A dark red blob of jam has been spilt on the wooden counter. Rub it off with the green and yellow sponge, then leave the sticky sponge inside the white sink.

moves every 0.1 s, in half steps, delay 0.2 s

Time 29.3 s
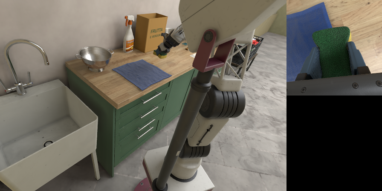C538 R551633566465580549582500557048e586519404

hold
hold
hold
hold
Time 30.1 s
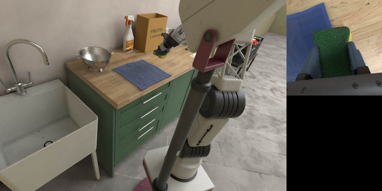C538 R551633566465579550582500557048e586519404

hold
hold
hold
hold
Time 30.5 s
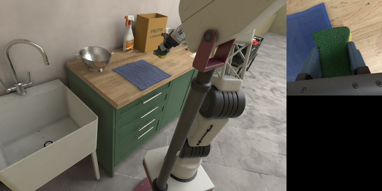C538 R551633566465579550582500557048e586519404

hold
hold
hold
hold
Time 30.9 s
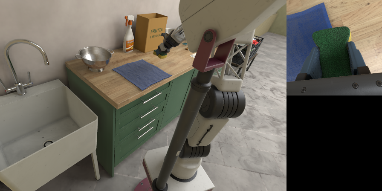C538 R551633566465579550582500557048e586519404

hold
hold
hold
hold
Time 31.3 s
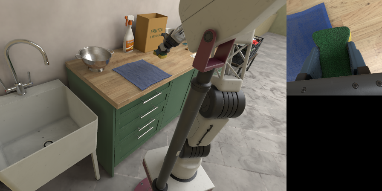C538 R551633566465579550582500557048e586519404

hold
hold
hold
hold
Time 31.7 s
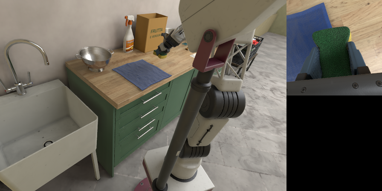C538 R551633566465579550582500557048e586519404

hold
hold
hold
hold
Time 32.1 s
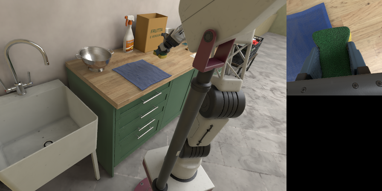C538 R551633566465579550582500557048e586519404

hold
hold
R484500486500494500500
R464500470500490500500
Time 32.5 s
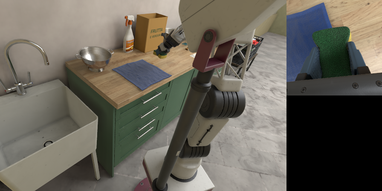C538 R551633566465579550582500557048e586519404

R446500456500486500500
R434500445500482500500
R420500436500478500500
R412500429500476500500
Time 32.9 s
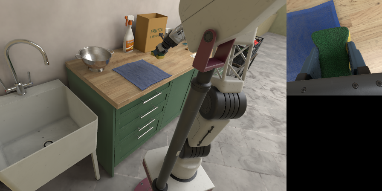C538 R545633560462579547578500563048e586519400

R410502424498476499500
R410500424498476499500
R410498424499476502500
R410500424499476502500
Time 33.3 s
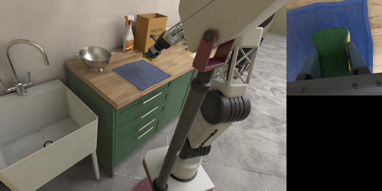C538 R527633546455580541567499574048e586519393

R410500424500476500500
R409500426500474500500
R409500426499474502500
R410500424497476501500
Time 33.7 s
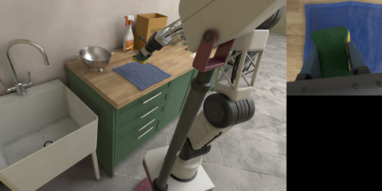C538 R508633530449580532553499585048e587519387

R410498424500476500500
R410498424500476500500
R410498424499474502500
R410498424499474502500
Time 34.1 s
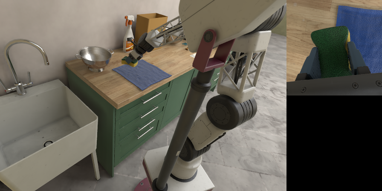C538 R489633514444580523537499593048e588519385

R410498424500476500500
R412500425498476499500
R412500425497476501500
R410500424499474502500
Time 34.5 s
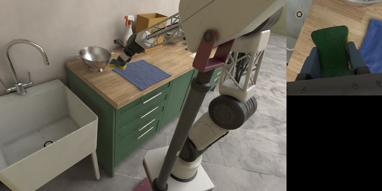C538 R470633498441580513520499598048e588519385

R409498426500474500500
R409498426500476500500
R410500424499476502500
R410502424497476501500
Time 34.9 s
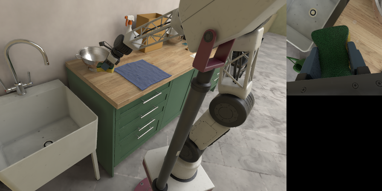C538 R451633482440580502502499600048e584519388

R411504427498476499500
R411506427500476500500
R409512428499476502500
R410518429499476502500
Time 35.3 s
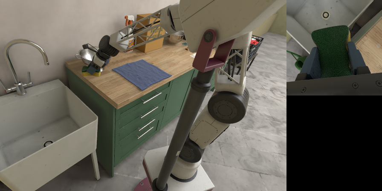C538 R433633465441580491485500599048e576520392

R410524431500476500500
R412530431500478500500
R412540436498478499500
R414546438498480499500
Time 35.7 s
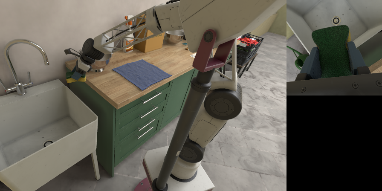C538 R414637450443580481468499595048e564521397

R416554443500480500500
R419560446499482502500
R423570452499484502500
R426578457500484500500
